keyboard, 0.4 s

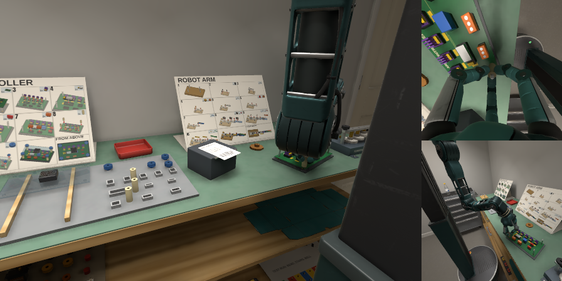R 317 314 685, 0 100 1, -17 1 -99, 10, tips 0 -13 152, 12 7 152, -11 7 152. Base. Camera 365, 1 36 93, 100 -3 0

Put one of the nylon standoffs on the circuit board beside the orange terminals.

> r3 z4 thumb 0 -10 3 index 12 8 5 middle -13 7 6
